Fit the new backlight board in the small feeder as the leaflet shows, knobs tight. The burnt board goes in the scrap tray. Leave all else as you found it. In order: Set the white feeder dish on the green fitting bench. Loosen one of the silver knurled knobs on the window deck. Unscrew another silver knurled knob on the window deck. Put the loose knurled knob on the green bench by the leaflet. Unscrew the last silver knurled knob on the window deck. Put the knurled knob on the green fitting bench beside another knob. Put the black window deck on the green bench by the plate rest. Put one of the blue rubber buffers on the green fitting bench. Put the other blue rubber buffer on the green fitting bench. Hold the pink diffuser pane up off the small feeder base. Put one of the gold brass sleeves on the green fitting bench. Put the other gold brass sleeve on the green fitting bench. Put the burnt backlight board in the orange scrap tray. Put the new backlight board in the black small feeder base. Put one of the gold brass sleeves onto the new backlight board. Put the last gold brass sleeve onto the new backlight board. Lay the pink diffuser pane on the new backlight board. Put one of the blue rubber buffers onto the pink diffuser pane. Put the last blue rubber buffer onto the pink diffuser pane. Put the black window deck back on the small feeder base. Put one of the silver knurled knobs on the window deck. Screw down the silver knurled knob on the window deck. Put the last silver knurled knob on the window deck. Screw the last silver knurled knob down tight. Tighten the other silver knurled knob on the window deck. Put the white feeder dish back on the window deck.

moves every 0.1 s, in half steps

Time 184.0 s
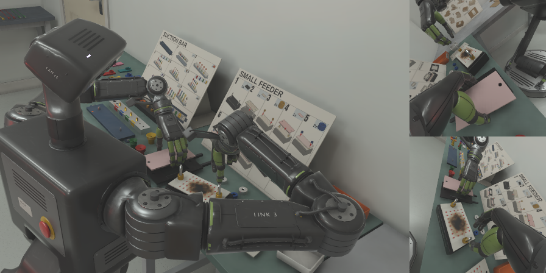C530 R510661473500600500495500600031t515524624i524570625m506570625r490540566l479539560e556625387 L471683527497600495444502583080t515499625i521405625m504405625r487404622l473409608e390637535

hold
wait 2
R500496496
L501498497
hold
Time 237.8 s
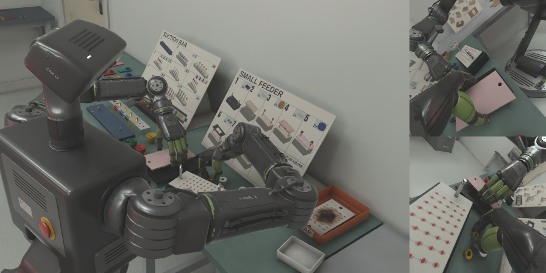C530 R506691506500600500425500566012t515532625i524557626m506559625r490540566l479539559e546639419 L471683527497600495444502583080t515499624i521405625m504405625r488404622l473409608e390636536

Rt501512496i499495498m500496498r500500497l501500497 Lt501487501
R499496498i499494498m500495498r500500497
R499488498m500494498r500500497l501501497
R499474498t501510497r500500497
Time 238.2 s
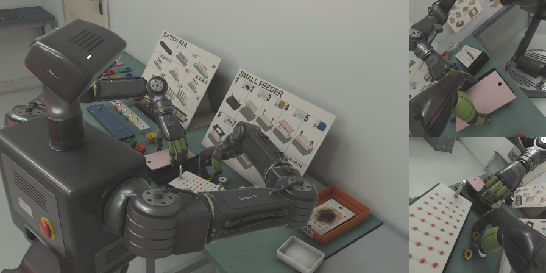C530 R506689506500600500425500566010t515534624i524556625m507560625r490540562l479539555e546639419 L472683527497600495444502583080t516499625i521405625m504405625r488404622l473409608e390637536

R498452497r500500497l500500498
R497428495500502500500r500500497l500500498e506460501
R492410491500508500500e508448497
R487398487500516500500e509442492
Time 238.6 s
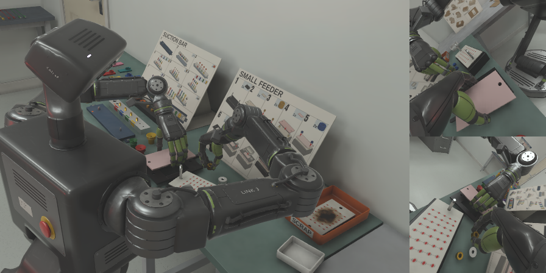C530 R505673505500600500428500570010t515534624i524556625m507559625r490540559l479540553e547631419 L472683527497600495444502583080t516499625i521405625m504405625r488404622l473409608e390636536

R473404479500532500500r500501498l500501499e512442481
R457424468498552501500e512438474
R446448458498564501500e507436477 Lt499487501i501507501
R442478456498566501500r499501499l500501499e499452491
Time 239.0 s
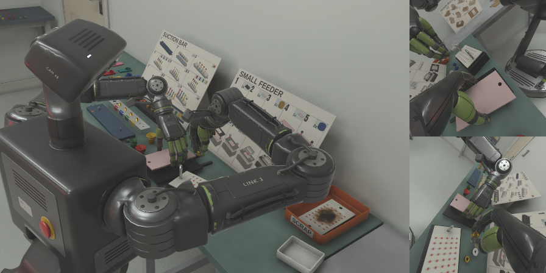C530 R496659498500600500460500591010t515534624i524556625m507559625r490541557l479541552e549618414 L471683527497600495444502583080t515499625i521405625m504405625r488404622l473409608e390636536

R444500459498566501500e492494514
R455512469500554500500e491530527
R469520479501538502500r500502499e493534523
R484516489501520502500e496516512
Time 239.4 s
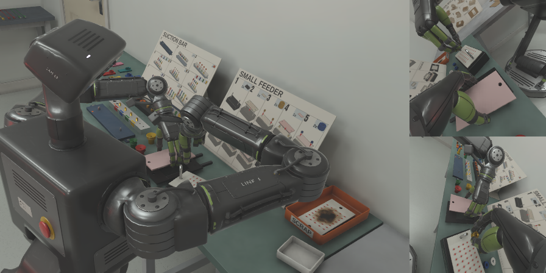C530 R487662493499600500493500600010t515534624i524556625m507559625r490542556l478541551e548620418 L471683527497600495444502583080t515499625i522405625m504405625r488404622l473409608e390636536

R494506494500508500500
R500500496
hold
hold
hold
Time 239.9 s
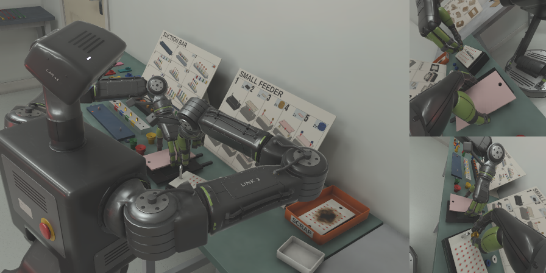C530 R487663492500600500495500600010t515534624i524556625m507559625r490543556l478541551e548620418 L471683527497600495444502583080t515499625i522405625m504405625r488404622l473409608e390637536

hold
R501500497
hold
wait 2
R489498497
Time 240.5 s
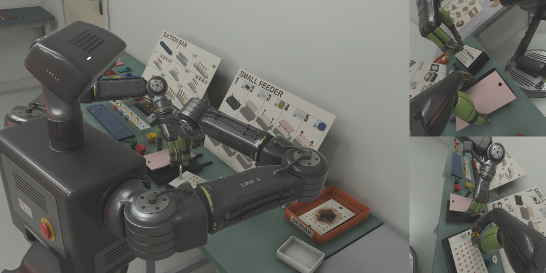C530 R487663492500600500495500600010t515534624i524556625m507559625r490543556l478541551e548621418 L471683527497600495444502583080t515499625i522405625m504405625r488404622l473409608e390637536

R480498498
R482500497
R489504497
R495508496t502510497m499493497
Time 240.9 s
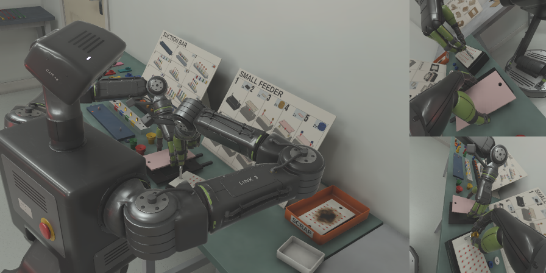C530 R484664493500600500495500600010t515534624i524556625m507559625r490543556l478541551e546621421 L471683527497600495444502583080t515499625i522405625m504405625r488404622l473409608e390637536

R499508498
R501508497
R501508497
hold
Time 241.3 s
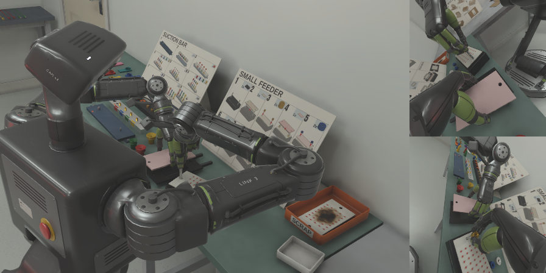C530 R484666493500600500495500600009t516533624i524556625m506559625r490543556l478541551e546622421 L471683527497600495444502583080t515499625i522405625m504405625r488404622l473409608e390637536

Lt501487501i499507501m500504501
hold
hold
R501510497
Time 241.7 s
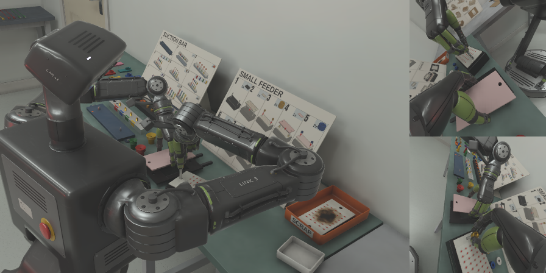C530 R484666493500600500495500600009t516533624i524556625m506559625r490543556l478541551e546622421 L471683527497600495444502583080t516499625i521405625m504404626r488404622l473409608e390637536

R501524497
R499534498
R499536498 Lt499488500r500501500
R500532496
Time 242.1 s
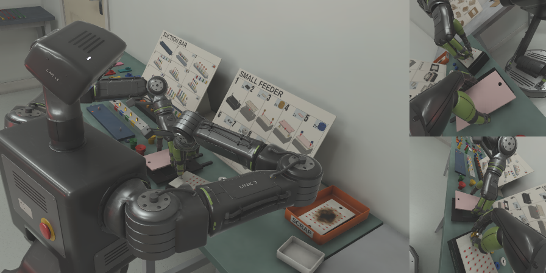C530 R484672493500600500495500600009t516533624i524556625m506559625r490543556l478541551e546627421 L471683527497600495444502583080t516499625i521405625m504404626r488404622l473409608e390637536

R501522497
R501510497
hold
hold
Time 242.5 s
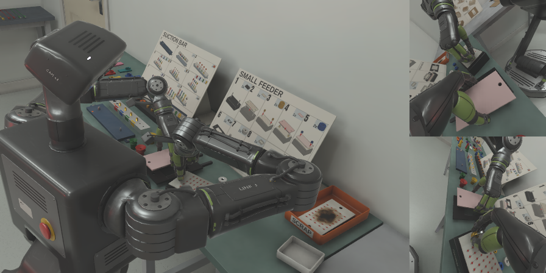C530 R484676492500600500495500600009t516533624i524556625m506559625r490543556l478541551e547629421 L471683527497600495444502583080t515499625i521405625m504404626r488404622l473409608e390637536

Rt500508498i499496499m500496498
Rt500503499i500499499m500499499
Rt500499500i500501500m500501500
Rt500497500i500503500m500503500
